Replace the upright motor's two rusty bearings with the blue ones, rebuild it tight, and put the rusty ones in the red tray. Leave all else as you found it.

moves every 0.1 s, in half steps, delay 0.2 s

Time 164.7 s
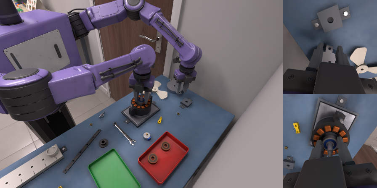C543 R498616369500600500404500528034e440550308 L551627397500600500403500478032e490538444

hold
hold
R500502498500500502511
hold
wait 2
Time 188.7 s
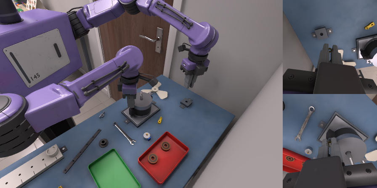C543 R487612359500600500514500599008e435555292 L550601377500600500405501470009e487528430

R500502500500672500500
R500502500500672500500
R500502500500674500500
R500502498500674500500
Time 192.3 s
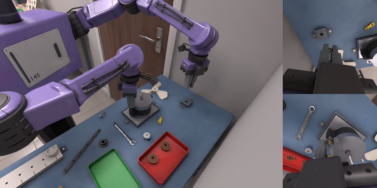C543 R487611359500600500493500600019e435552293 L550601377500600500405501470009e487528430

R500500500502330500500
R500500500502330500500
R500500500502330500500e498486502
R500498500500330500500
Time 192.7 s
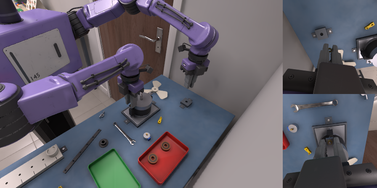C543 R487611359500600500420500559019e435547293 L550601377500600500405501470009e487528430

R500500500500330500500
R500500500500330500500
R500500500500338500500
R498506500500374500500
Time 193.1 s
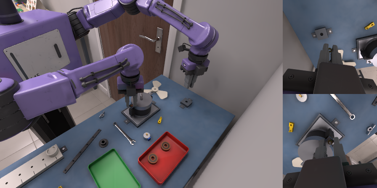C543 R487611359500600500402500478019e435545294 L550601377501600500405501470009e487528430

R498510500500414500500
hold
R500506500
R500502500500492500500
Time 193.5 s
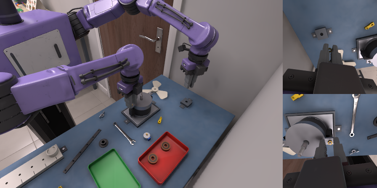C543 R487612359500600500441500419019e435543294 L550600377501600500405501470009e487528430

hold
R500500500
hold
R500500500500500500480
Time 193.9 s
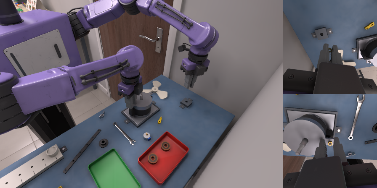C543 R487612359500600500449500414019e435543295 L550601377500600500405501470009e487528430

hold
hold
hold
R500500500500512500500
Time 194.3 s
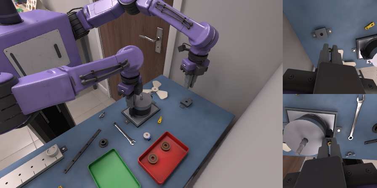C543 R487612359500600500449500414008e435543295 L550600377500600500405501470009e487528430

R500500500500554500500
R500500500500602500500
R500500500500642500500
R500500500500662500500
R502500500500672500500
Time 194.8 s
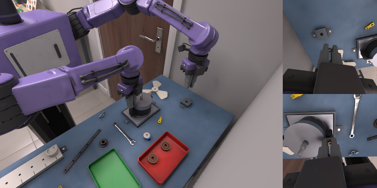C543 R487612359500600500434500425008e435543294 L550601377500600500405501470009e487528430

R502500500500674500500
R502500498500676500500e501532492
R502500498500676500500
R502500498500676500500
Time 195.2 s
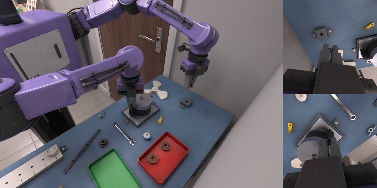C543 R487612359500600500400500499008e435546294 L550600377500600500405501470009e487528430

R500500498500676500500
R500500498500676500500
R500500498500676500500
R500500498500676500500
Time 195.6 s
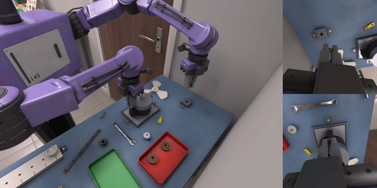C543 R487612359500600500436500577008e435550293 L550600377500600500405501470009e487528430

R500502498500676500500
R500502498500676500500
R500502498500676500500
R500502498500674500500
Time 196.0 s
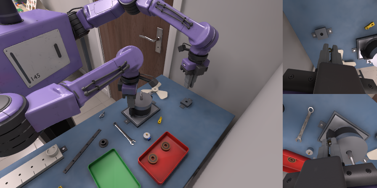C543 R487612359500600500519500598008e435555292 L550601377500600500405501470009e487528430

R500502498500674500500
R498502498502674500500
R498502498502676500500
R498502498502676500500
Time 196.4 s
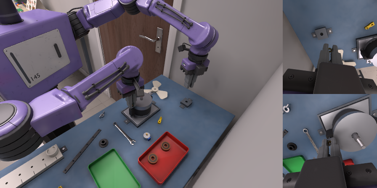C543 R487612359500600500588500548008e435559292 L550600377500600500405501470009e487528430

R498502498500676500500e497552508
R498502498500676502500
R498502498500664502500
R498502500500622502500
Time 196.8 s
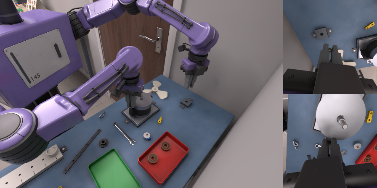C543 R487612359501600500592500462008e435566293 L550601377500600500405501470009e487528430

hold
R500502500500534500500
hold
hold
